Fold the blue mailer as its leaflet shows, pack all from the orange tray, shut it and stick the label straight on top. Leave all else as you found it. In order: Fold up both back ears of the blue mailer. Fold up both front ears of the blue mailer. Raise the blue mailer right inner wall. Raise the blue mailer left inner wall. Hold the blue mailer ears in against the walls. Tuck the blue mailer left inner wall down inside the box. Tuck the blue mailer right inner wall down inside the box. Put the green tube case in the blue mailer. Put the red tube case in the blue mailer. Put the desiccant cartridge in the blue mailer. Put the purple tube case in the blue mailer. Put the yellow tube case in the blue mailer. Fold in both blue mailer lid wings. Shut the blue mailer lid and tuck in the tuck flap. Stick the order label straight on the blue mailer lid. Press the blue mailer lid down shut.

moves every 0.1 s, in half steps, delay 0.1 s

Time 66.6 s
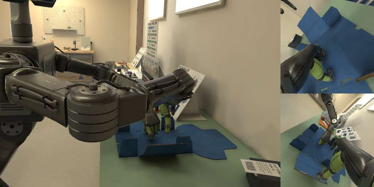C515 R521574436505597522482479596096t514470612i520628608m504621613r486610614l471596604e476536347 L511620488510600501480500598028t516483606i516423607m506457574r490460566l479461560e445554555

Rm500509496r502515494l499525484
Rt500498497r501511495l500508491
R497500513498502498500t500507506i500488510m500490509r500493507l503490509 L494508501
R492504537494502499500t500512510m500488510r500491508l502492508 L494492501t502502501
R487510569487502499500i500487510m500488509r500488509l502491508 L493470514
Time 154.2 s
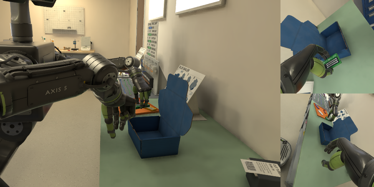C515 R483565395508599510526489596030t515524624i523569625m506570626r490540566l479539560e423526314 L504587504505600501456501590035t515480624i524431626m506430625r490458556l478459551e431553566

L539498366498520500500
L539500366500520500500
L536514379500518498500
L529540403498514498500
L518564436498510498500
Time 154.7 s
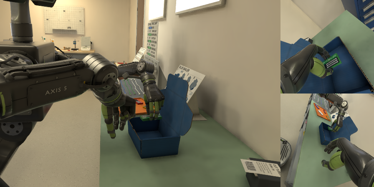C515 R483565395508599510526488596030t515524624i523569625m506570626r490540566l479539560e423526314 L515591471504600500473501596035t515480624i524431626m506430625r490458556l478459551e453558544

L508580472e504530472
L501584496
L499578504
L497564505
L497544503
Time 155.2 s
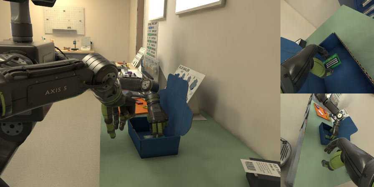C515 R483565395508599510526489596030t515524624i523569625m506570626r490540566l479539560e423526314 L516611467505600500475502597035t515480624i524431626m506430625r490458556l478459551e452566539

L498524500
L498508502
hold
hold
L498498502
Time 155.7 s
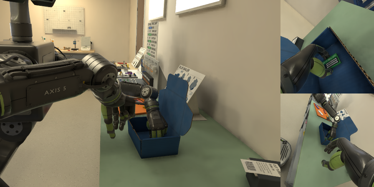C515 R483565395508599510526488596030t515524624i523569625m506570626r490540566l479539560e423526314 L516615467505600500475502597035t515480624i524431626m506430625r490458556l478459551e451567539

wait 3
Lt502484497i499508498m500506499r500499500l500499500
Lt501493499i499504499m500503499
Lt500501500i500499500m500499500r500501500l500501500
Lt500503500i500497500m500497500r500501500l500501500
Lt500505500i500496500m500496500
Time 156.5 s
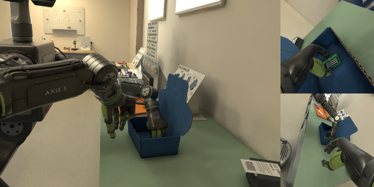C515 R483565395508599510526488596030t515524624i523569625m506570626r490540566l479539560e423526314 L516615467505600500475502597038t515482624i524429626m507429625r490458556l478459551e451567539

Lt500510500i500487500m500489500r500500503l500500502
Lt500510500i500490500m500491500r500501504l501501503
Lt501509500l501502504
L498498500r500501505l501501505
L498482500i500501500
